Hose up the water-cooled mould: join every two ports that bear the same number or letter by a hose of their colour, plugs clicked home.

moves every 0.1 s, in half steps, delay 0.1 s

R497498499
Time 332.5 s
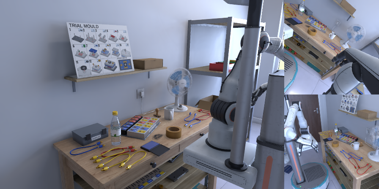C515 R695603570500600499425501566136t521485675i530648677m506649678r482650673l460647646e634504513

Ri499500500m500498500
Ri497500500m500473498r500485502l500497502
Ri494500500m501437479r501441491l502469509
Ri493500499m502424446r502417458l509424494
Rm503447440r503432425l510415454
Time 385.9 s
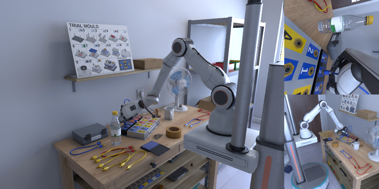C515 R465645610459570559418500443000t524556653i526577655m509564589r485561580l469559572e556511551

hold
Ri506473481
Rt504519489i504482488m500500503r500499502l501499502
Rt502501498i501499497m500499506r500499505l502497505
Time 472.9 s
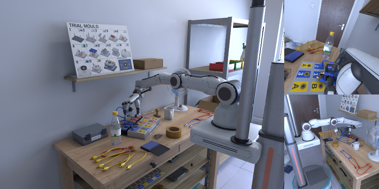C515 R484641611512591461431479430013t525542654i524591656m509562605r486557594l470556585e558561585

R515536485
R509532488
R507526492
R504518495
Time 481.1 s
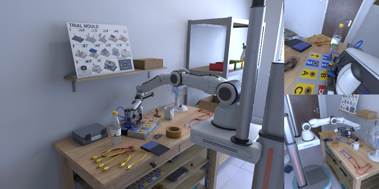C515 R490652612515594469437485424012t525543654i525591657m508562605r486557594l470556585e558560585

Rt498499501
Rt499506501i501495500
Rt499505501i500495500
Ri500495500
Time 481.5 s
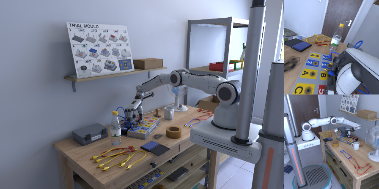C515 R490652612515594470437485424007t525546654i525588657m508562605r486557594l470556585e558560585

Rt499501501i500495500
Ri500495500
Rt499502500i500500499
Rt499503500
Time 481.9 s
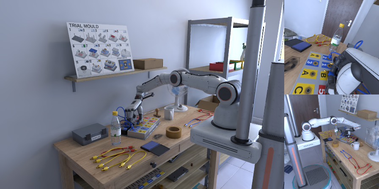C515 R490652612515594469437485424002t525549654i525584657m509561605r486557594l470556585e558560585

hold
Rt500503501
Rt500499500i500498499
Rt500503498i501493497m500500497r500500497l501500497
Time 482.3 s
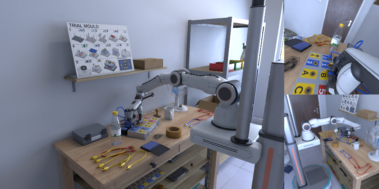C515 R490652612515594469437485424000t525552654i525586656m509562605r486557594l470556585e558560585

Rt501507496i502489495m500500495r500500496
Rt501509496r500500496l501501496
Rt500507498i501494498m500500495r500500496l501501496
Rt500503499i500497499m500500496r500500496
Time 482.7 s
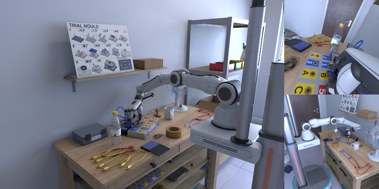C515 R490652612515594469437485424000t525553653i526583655m509562599r486557589l470557580e558560585

Rm500500496r500501496l500501497
Rt501504498i501495498m500500496r500501496l500501497
Ri501496499m500500496r500501496l500501497
Rt500503499m500500496r499501496l500501497
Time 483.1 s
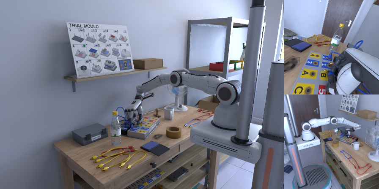C515 R490652612515594469437485424000t525552653i526583656m509562594r486558584l470558576e558560585

Rm500501496r499501497l500501497
Rt500504499i500495498r499502497
Rt501506498i501494497m500502498l500501498
Rt501507497i501493496r500502499
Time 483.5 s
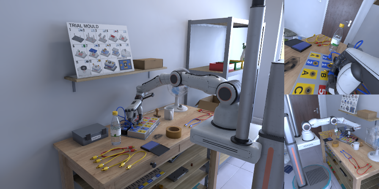C515 R490652612515594469437485424000t525552653i526583656m509563590r486559580l469559573e558560585

Rt501508497i502492496
R501496497t500504498i501495498m500500499r500501499
R501490497t500503499i500497499
R502482499
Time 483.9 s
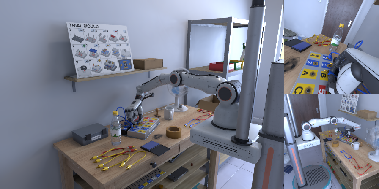C515 R490652612515594469437485424000t525553653i526583656m509564589r486561579l469560572e558560585

R502478499
R502480499t501504499i501495498
hold
hold
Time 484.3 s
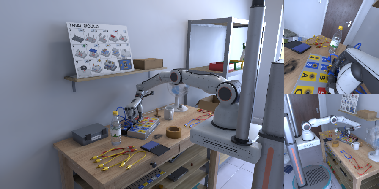C515 R490648612515594469437485424000t525552654i526583656m509564588r486561579l469560572e558557585

R504498498
hold
hold
R516492496501500502500
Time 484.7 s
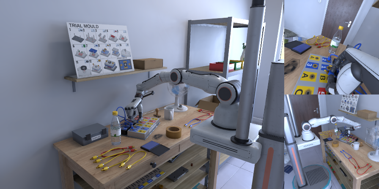C515 R490648612515594469437485424000t525552654i526583656m509564588r486561579l469560572e558557585

R530484493t500509496i501492496m500500502r500500501l501499501
R544476492503502505500t501514494i502487494
R552474490507500508500t502519491i503482491
R555466488509500511500t502515493i503485492m500500499r499501499
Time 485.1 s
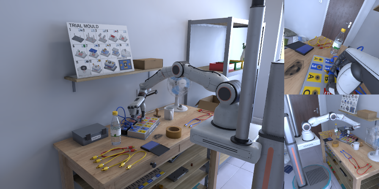C515 R496645610512595471437484424000t524553654i526582656m509564590r486561580l469559573e561546585

R554460486512500514500t503518491i504482490
R555456488514500517500t503521489i504480488
R553454489515498519500t504523486i504477485
R551452488516496521500t504526485i502474483l500501499
